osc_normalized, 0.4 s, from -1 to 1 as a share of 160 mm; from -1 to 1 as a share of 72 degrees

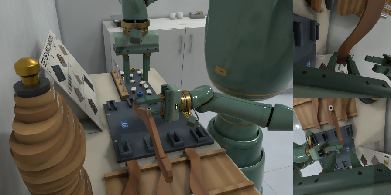R 522 61 228, 0 0 -100, 98 -19 0, 40. L 514 61 127, 98 -19 0, 0 1 100, 29. Base. Camera 759 594 487, -39 -78 -49, -89 45 0

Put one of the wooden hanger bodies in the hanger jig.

[0.000, 0.000, 0.000, 0.000, 0.000, 0.000, 0.28, -0.102, -0.559, -0.006, 0.000, 0.000, 0.000, 0.64, 0.000, 0.000, 0.000]
